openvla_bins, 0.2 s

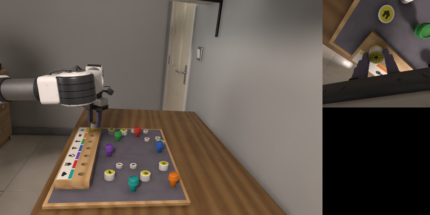R -290 71 1056, -8 95 29, 90 20 -40, 32. Base. Camera 459, 9 -96 -28

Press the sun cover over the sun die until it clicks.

129 122 127 128 128 128 0 128 128 128
